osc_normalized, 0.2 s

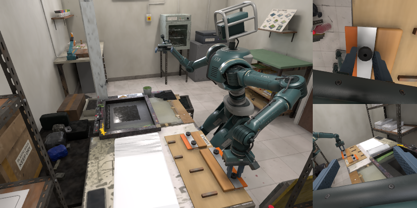R 467 -229 375, 7 100 -7, 100 -8 -5, 110. L 130 657 47, 0 1 -100, 99 11 0, 32. Base. Camera 406 1254 701, 7 -88 -47, -100 -7 -2

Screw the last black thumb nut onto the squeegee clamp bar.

[0.000, 0.000, 0.000, 0.000, 0.000, 0.000, -1.00, 0.000, 0.000, 0.000, 0.001, -0.001, 0.714, 0.42, 0.000, 0.000, 0.000]
